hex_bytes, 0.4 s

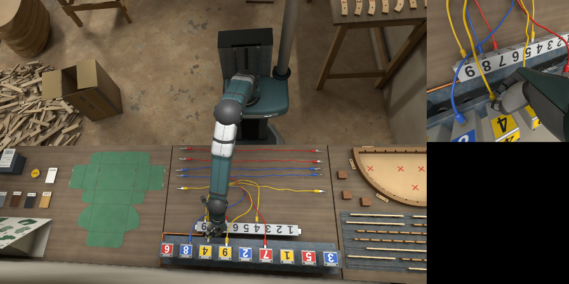R -190 1236 53, -63 51 -58, 64 76 -3, 1, tips 14 35 124, 17 57 125, 6 45 63. Base. Camera 1388, -13 92 37, 99 14 0

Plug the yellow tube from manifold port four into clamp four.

80F80A7EF800800800FFF7F07AE8317F0844836800800800800800800
